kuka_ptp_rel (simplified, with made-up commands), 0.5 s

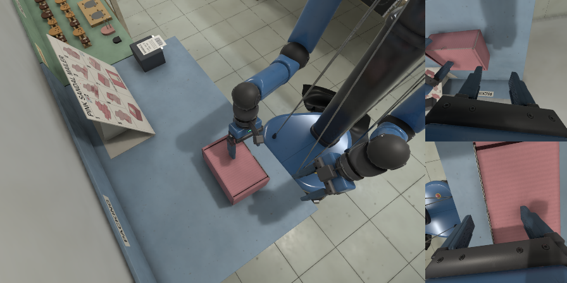R joints -18 24 91 13 -104 114, 563 -8 896, 10 26 -96, 99 -4 9, 91. L joints 6 7 128 16 -102 -20, 530 206 992, 55 -21 -81, 36 93 0, 53. Torso joints 667. Base. Camera 821 230 1657, -21 -38 -90, -84 54 -3

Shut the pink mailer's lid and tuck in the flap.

R: PTP_REL {A1 0.00, A2 0.06, A3 -0.59, A4 -0.03, A5 0.46, A6 -0.10}
R: GRIP(91.3)
L: PTP_REL {A1 0.05, A2 0.12, A3 -0.22, A4 0.04, A5 0.04, A6 -0.04}
